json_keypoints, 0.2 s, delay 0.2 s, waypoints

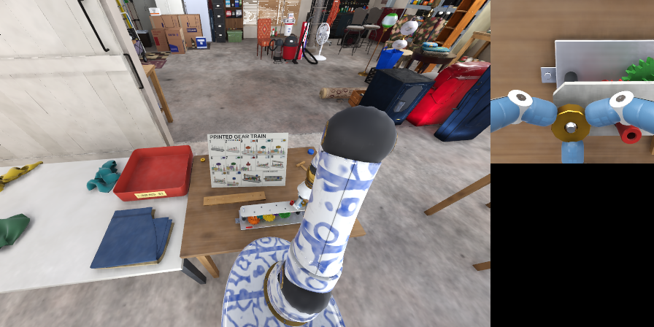R 359 -159 107, -2 1 -100, 50 87 0, 25, tips 0 -22 132, 18 10 132, -17 10 132. Base. Camera 19 142 779, 68 -8 -73, -11 -99 0
{"arm": {"points": [361.7, -160.5, 226.9, 347.8, -178.8, 106.9, 370.5, -139.5, 106.9], "thumb": [0.0, -21.8, 132.3], "index": [17.5, 9.8, 132.3], "middle": [-17.2, 10.4, 132.2]}, "base": [0.0, 0.0, 0.000]}

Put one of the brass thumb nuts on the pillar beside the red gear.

{"arm": {"points": [361.9, -160.4, 226.8, 347.3, -180.1, 106.8, 371.6, -138.2, 106.8], "thumb": [0.0, -24.0, 131.9], "index": [18.7, 10.0, 132.1], "middle": [-18.0, 10.5, 131.8]}, "base": [0.6, 0.3, 0.000]}
